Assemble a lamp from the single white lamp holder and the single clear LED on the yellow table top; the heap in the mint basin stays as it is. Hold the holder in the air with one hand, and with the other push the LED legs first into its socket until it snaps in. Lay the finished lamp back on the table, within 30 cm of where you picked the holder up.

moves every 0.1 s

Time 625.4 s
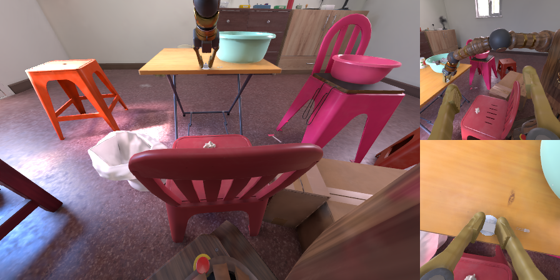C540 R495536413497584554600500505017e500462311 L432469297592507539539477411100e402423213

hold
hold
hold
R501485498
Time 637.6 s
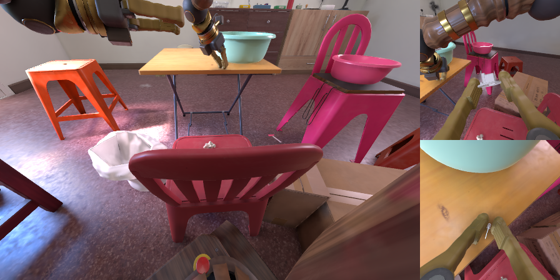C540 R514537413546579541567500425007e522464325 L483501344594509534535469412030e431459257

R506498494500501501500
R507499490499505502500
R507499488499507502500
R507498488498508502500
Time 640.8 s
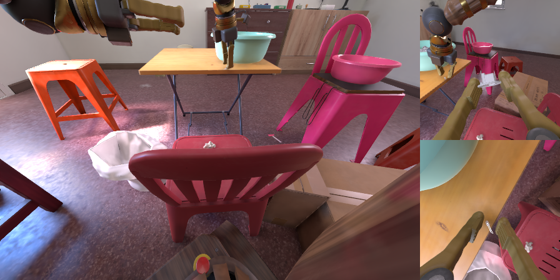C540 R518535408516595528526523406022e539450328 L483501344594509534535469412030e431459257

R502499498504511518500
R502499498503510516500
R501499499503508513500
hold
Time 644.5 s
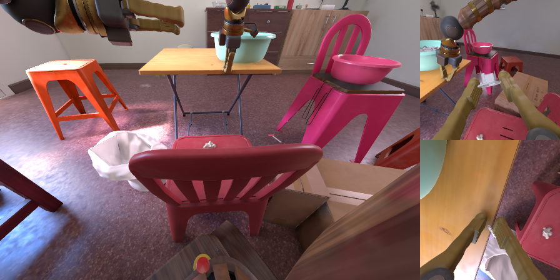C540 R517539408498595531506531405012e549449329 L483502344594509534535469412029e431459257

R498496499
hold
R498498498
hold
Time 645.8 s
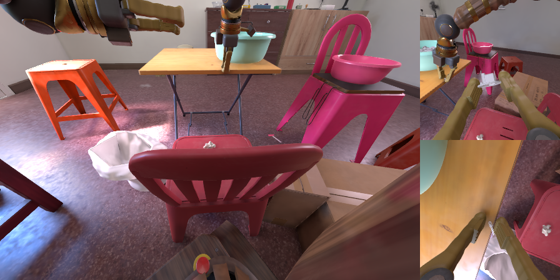C540 R515539408499596528506528404015e547451330 L483502344594509534535469412029e431459257

R499500496
R500499495
hold
hold
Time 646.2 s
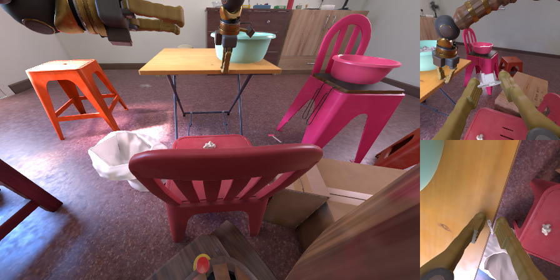C540 R515539407499596528507528404015e547451329 L483501344594509534535469412029e431459257

hold
R501499497500500500495
hold
hold
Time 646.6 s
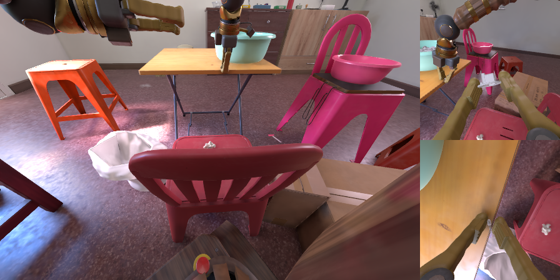C540 R514539407499596528506528404011e547451329 L483502344594509534535469412029e431459257

hold
hold
hold
R502499496500500500497
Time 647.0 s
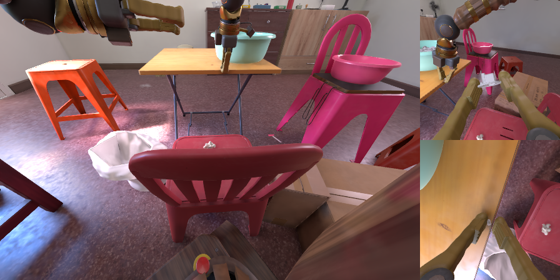C540 R514539407499596528506528404011e547451329 L483502344594509534535469412029e431459257

hold
hold
R501499497
hold
hold
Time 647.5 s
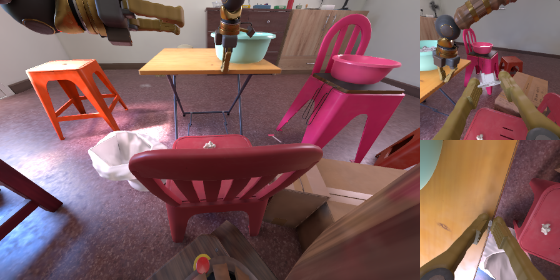C540 R515539407498596528506528404006e547450329 L483501344594509534535469412029e431459257

R502499498501500500505
R502499498503499500500
R504499499507499500500
R504499500511500501500
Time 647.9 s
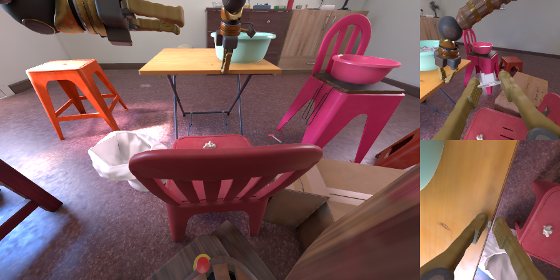C540 R515540407498595532507532406010e547449329 L483501344594509534535469412029e431459257

R505500500514500501500
R505500499516500501500
R503500497515500501500
R502499497513500501500
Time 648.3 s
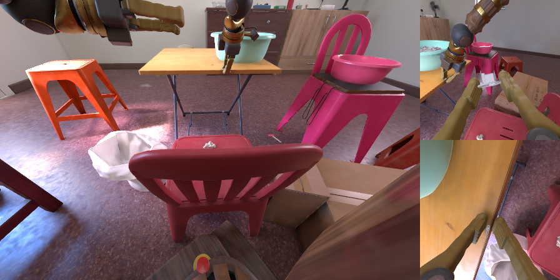C540 R517540407497587549506549413011e544442326 L483502344594509534535469412029e431459257

R501499497
hold
hold
R500499498500500500503
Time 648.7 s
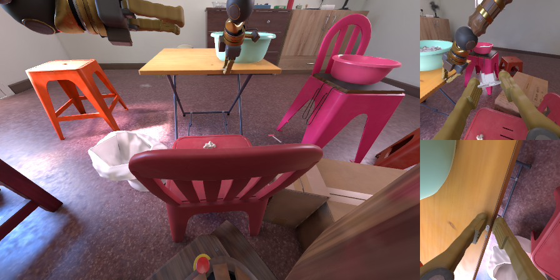C540 R517540407496585553506553415011e538439324 L483502344594509534535469412029e431459257

hold
R500499498500500500496
hold
hold
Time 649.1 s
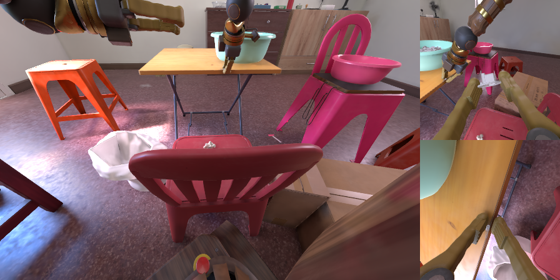C540 R517540407496585553506553415008e539439324 L483501344594509534535469412029e431459257

hold
hold
hold
R501499498
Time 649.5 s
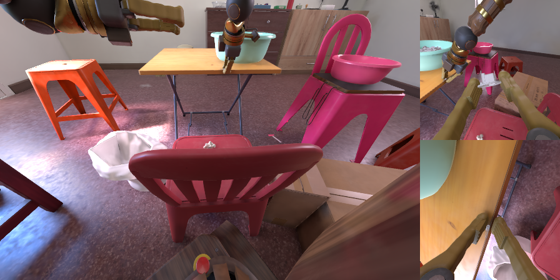C540 R517540407496585553506553415009e539439324 L483501344594509534535469412029e431459257

R502499498
hold
R502499498
hold
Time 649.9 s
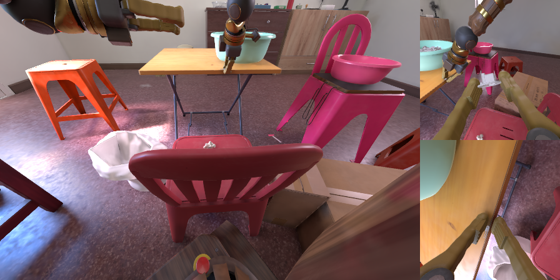C540 R517540407496585552506553415008e539439324 L483501344594509534535469412029e431459257

R501499498501500500492
hold
hold
hold
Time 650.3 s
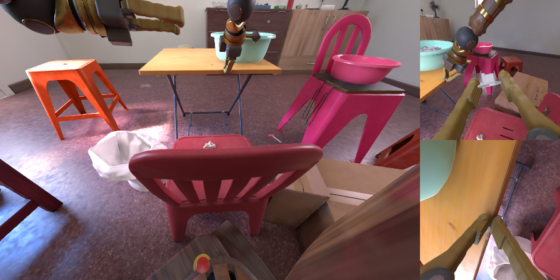C540 R517540407497585553506553416003e538439324 L483502344594509534535469412029e431459257

hold
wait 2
R500490496 L501498499496499498500
R500480494500499500500 L502497500491498496500
R499467490501497500500 L503495501485497494500
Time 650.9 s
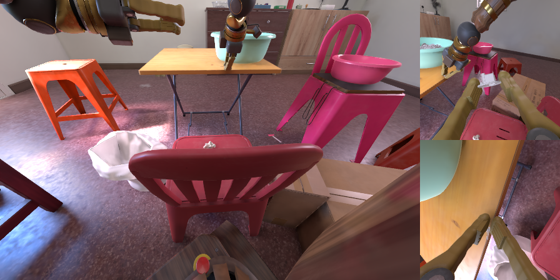C540 R517536406496585553506553416003e539437323 L484501345593508535535462415029e431459257

R497461486502494500500 L504494502481497493500
R492460481504488500500 L504494503479497493500
R488465476506483500500 L504494503479496493500
R485469473507479501500 L504494503479496493500
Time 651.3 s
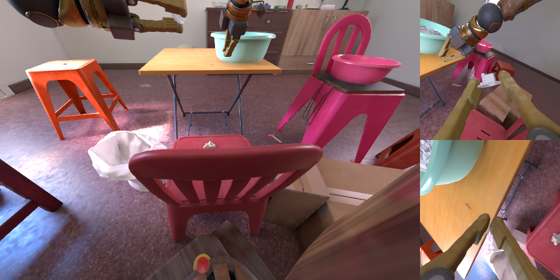C540 R514523400488582557518558421003e542425316 L485499347593509536534439429029e433458258

R485471472507478501500 L505494502479496492500
R484472472507478501500 L505494502479496492500
R484472472507478501500 L505494503479496492500
R484472472508478501500 L504493503478496493500
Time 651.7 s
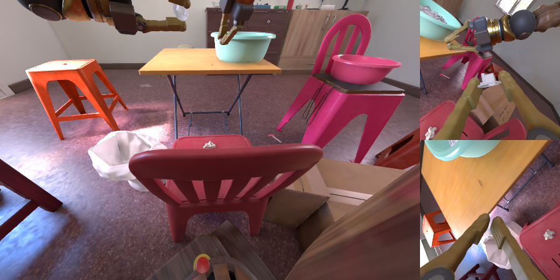C540 R509512391472576558538565434003e543415308 L486498348592510538530419449029e435457258

R484472471508477502500 L504494503479496493500
R484473471508477502500 L504494502482497494500e504516504
R484473471507478501500e526493495 L503496501485497494500e499519503
R484473471507478501500
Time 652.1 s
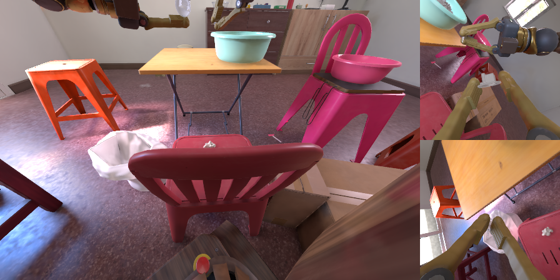C540 R503502382455570555552571453003e548408301 L488496350592512538525408469029e436456258

R484472470507478501500
R485473470507477501500e535500501 L501499497499500500500
R484475470507478501500e529502501
R480486469506482501500e516505505
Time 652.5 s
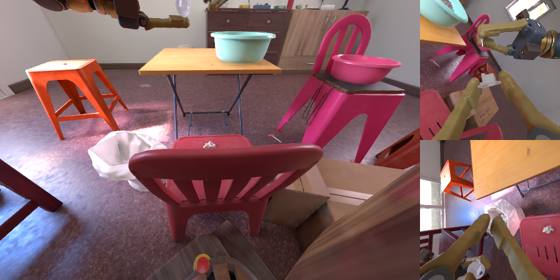C540 R497492372441565547562575475003e562405297 L488496350592512538524407471029e435457258

R477497470504487501500e495505507
R477507475503493501500
R481510482
R489509489
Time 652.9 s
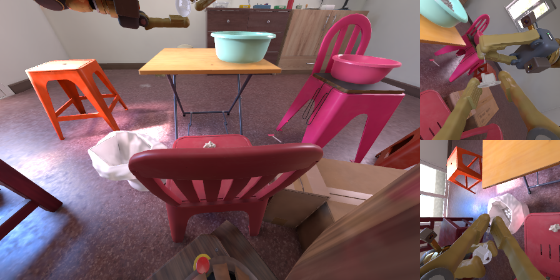C540 R489494365436563544563576483003e558404295 L488496350592512538524407471029e435457258

hold
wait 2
R500500499
hold
R500500498500499502500
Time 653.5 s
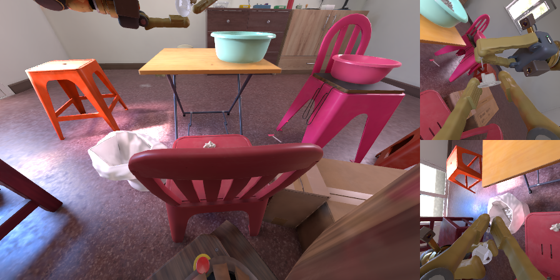C540 R489495364436563544563576483003e555404295 L488496350592512538524407471029e435457258

R499500497501498506500
R499501497502497510500
R498501497504496514500
R498501497504496513500
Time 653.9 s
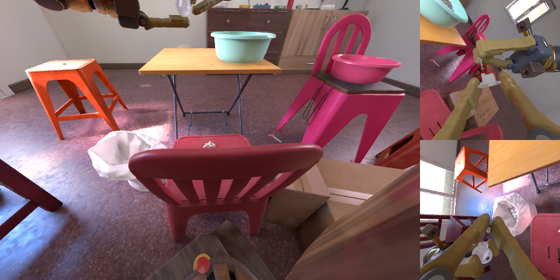C540 R488495364430557543557581485003e556405298 L488496350592512538524407471029e435457258

R499501495503497509500
R499500496
hold
R500499498
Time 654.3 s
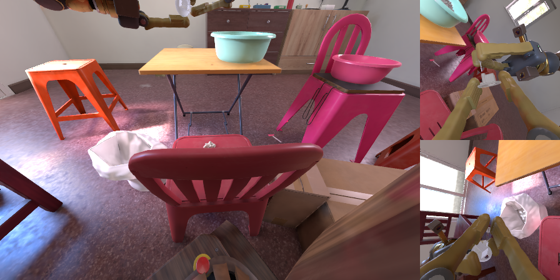C540 R487495363423548543549587490003e557407300 L488496350592512538524407471029e435457258

hold
hold
R501499498500501500500
hold
R501498497
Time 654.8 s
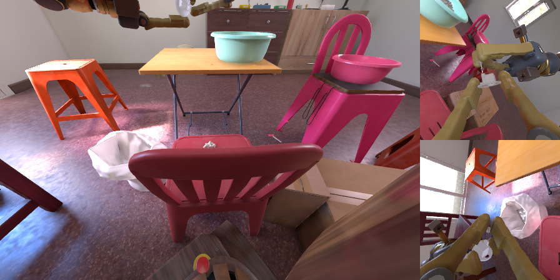C540 R488495362424548543549587489003e557407300 L488496350592512538524407471029e435457258

R501499497
R500499497
R500500497
R500500497
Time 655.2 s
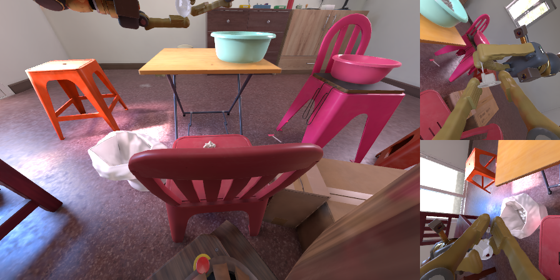C540 R488495362424548543549587489003e557406299 L488496350592512538524407471029e435457258

R500500496
hold
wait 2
R500500498
R500500499
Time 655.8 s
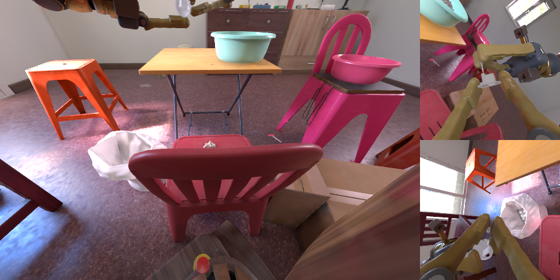C540 R487495362424548544549587489003e556406299 L488496350592512538524407471029e435457258

hold
hold
R501499498
R500500497
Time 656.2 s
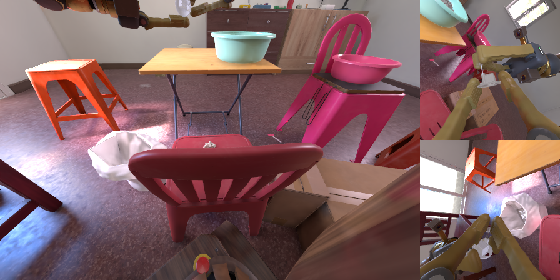C540 R487496362424548543549587489003e557407299 L488496350592512538524407471029e435457258

hold
hold
hold
R500499496
R499499494
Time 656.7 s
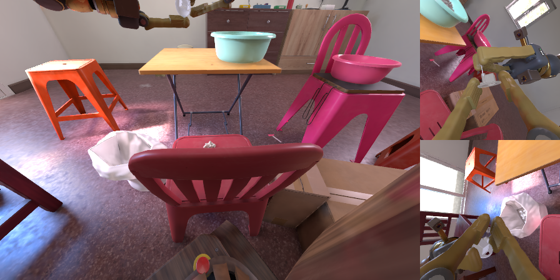C540 R487496361424548543549587489003e556406299 L488496350592512538524407471029e435457258

R498500492
R498500492
R498501492
R498500492
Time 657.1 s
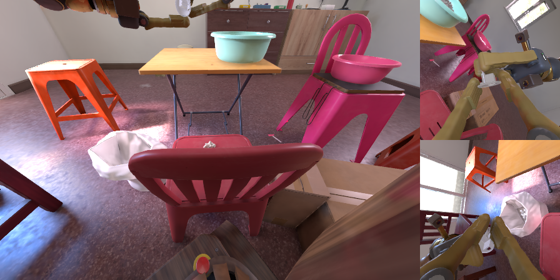C540 R486496359424548543549587489003e555406298 L488496350592512538524407471029e435457258

R498500492
R498500492
hold
hold
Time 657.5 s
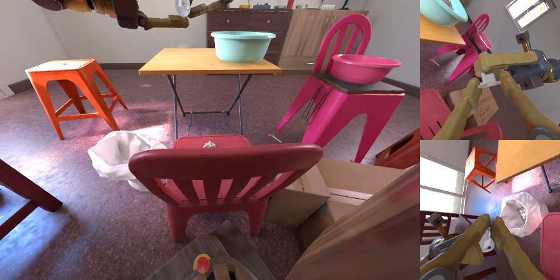C540 R486496358424548544549587489003e553405297 L487496350592512538524407471029e435456258

hold
R500499498
R501498500500500500500
hold
R501499499500500500510
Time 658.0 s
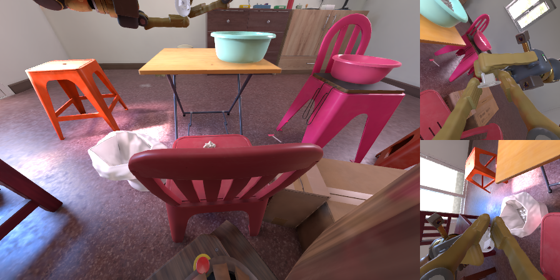C540 R486496358424548544549587489004e553405298 L487496350592512538524407471029e435457258

R501499500500500500506
R502499501
hold
hold
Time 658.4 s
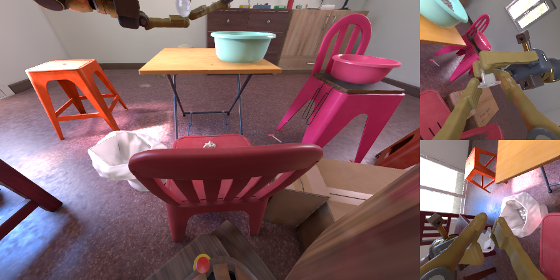C540 R486496359424548544549587489012e554405298 L488496350592512538524407471029e435457258

R501499500
R501499499500500500488
R501499499
hold
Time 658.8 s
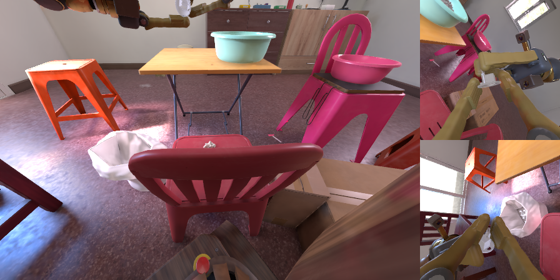C540 R486496359424548544549587489003e554405298 L488496350592512538524407471029e435457258

hold
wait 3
R500499497
R499500495
R499500494
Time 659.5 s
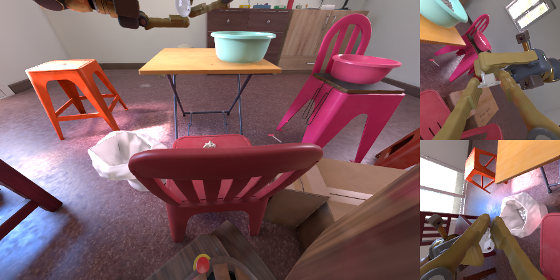C540 R486496358425548545549587489003e553405298 L487496350592512538524407471029e435457258

R498500493
R498500493
R498500493
hold
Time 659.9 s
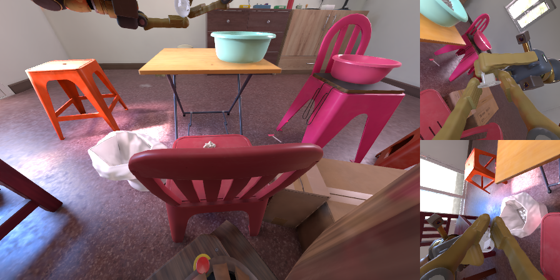C540 R486496358425548545549587489003e552405297 L487496350592512538524407471029e435456258

hold
R500499497
R501498499500500500500e494506508
R501498500e493506508
R501499499500500500514e492506508
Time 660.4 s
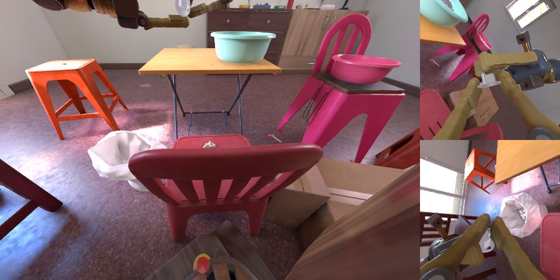C540 R486496358425548545549586489003e552405297 L487496350592512538524407471029e435457258

hold
hold
hold
R501499500501500501516
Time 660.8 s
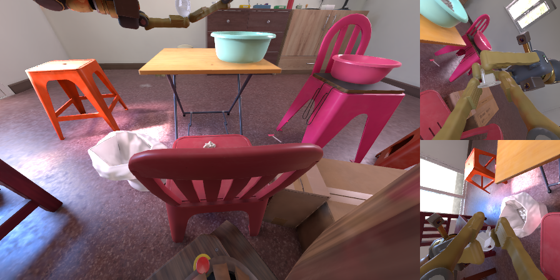C540 R486496358425548545549586489020e552405297 L488496350592512538524407471029e435457258

R503497505 L500499497501500500500
R504496510502500501500 L499499496503500501500
R503494509500497500500 L497500495508502504500
R500494504499494499500 L495501494514504508500
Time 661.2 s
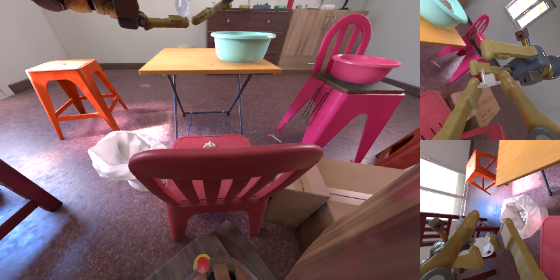C540 R487495361424547545548587490036e554406298 L487496350592512538526409468029e435457258

R497493497497491497500 L493502493518505510500
R496494492496490496500 L492502492520505510500
R495494489495490494500 L492501492520505510500
R496495488495490494500 L492502492520505510500
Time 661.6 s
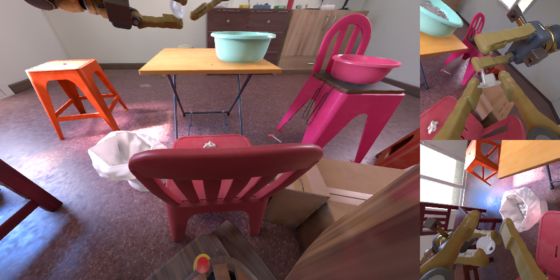C540 R485493359422552534553584492036e562407300 L484497348592515536533422446029e433457258

R495496488495490493500 L493502492520505511500
R496497487495490493500 L492502492520505511500
R496499485495491492500 L492501493520505510500
R497499485496491492500 L492502493519505510500
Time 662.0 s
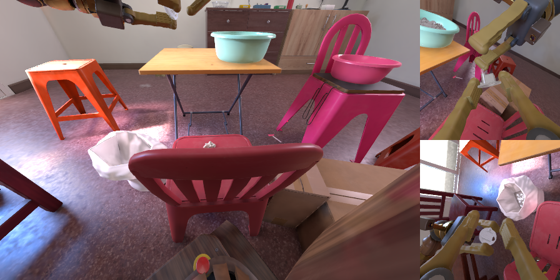C540 R484492355423561521561579494036e559405297 L481498347592518534538443427029e431456257

R497499486496492492500 L494502493517504509500
R498499489497494494500 L495501493514503507500
R499500492498496496500 L497500495509502504500
L499499497504501502500
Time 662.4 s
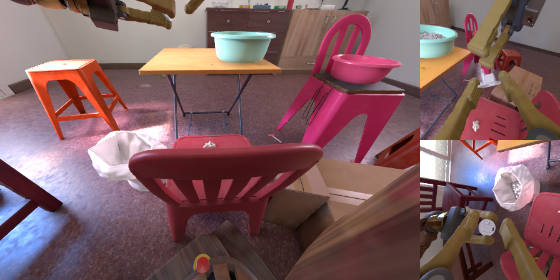C540 R482492351427567513567574496036e551403293 L479499346592520533539461417029e430456256

hold
L501499497
hold
R500499499
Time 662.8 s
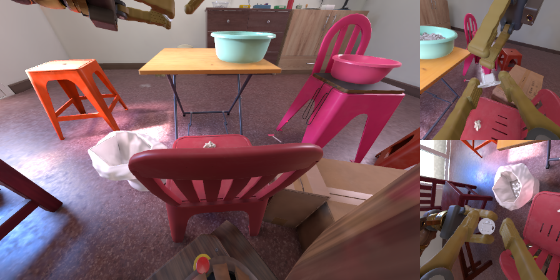C540 R482492351427568512568573496036e550402293 L479499346592521533539461416029e430456256

R498501497
R496503495
R493506493500500499500
R491508492
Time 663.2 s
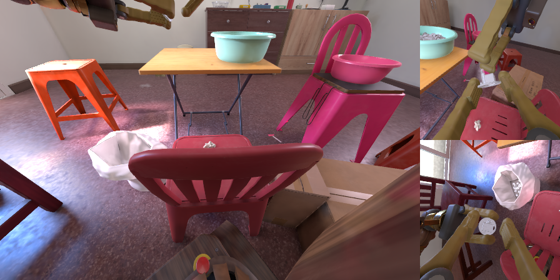C540 R480494350428568512568573496036e550403293 L479499346592521533539461416029e430456256

R491508492
R493506492
R496503494
hold
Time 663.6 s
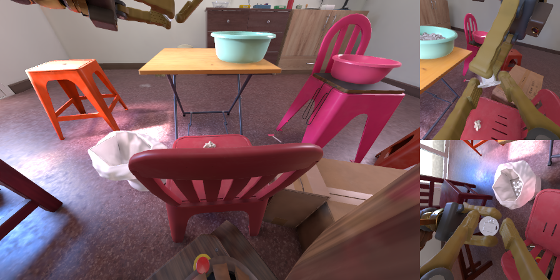C540 R478496348428568512569573496036e549403294 L479499346592521533539461416029e430456256

R500500499
hold
R501499499500501500464
R501499499
hold
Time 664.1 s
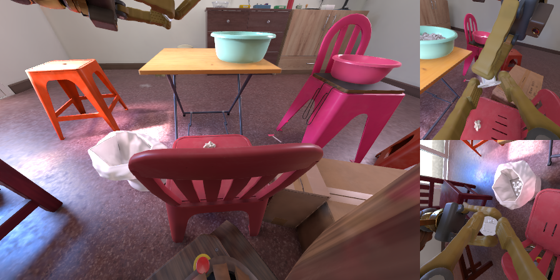C540 R478496348428569512569573495018e549403294 L479499346592520533539461416029e430456256

hold
hold
hold
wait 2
L502500497500500500523
